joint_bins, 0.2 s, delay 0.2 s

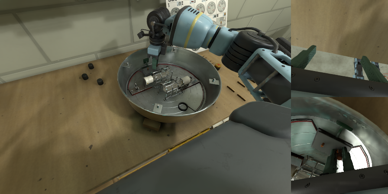R joints 113 38 -79 70 -97 94 168, 627 -296 32, 0 0 -100, 69 -72 0, 14. L joints 42 100 3 128 108 -96 38, 342 412 149, 0 -1 -100, 0 -100 1, 110. Torso joints 377. Base. Head -26 52. Camera 193 -32 413, 56 -27 -78, -43 -90 0

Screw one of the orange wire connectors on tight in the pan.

128 128 128 128 128 128 128 65 129 128 127 128 128 128 128 255 128 128 128 128 128 128
